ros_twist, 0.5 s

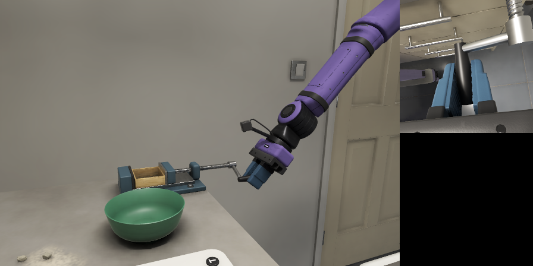R 701 207 918, 0 65 -76, 100 0 0, 15. Camera 129 556 1176, 92 -34 -21, -34 -94 0

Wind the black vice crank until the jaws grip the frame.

twist: {linear: {x: 0.140, y: 0.005, z: 0.118}, angular: {x: 0.00, y: 0.00, z: 0.00}}
gripper: {position: 0.009}
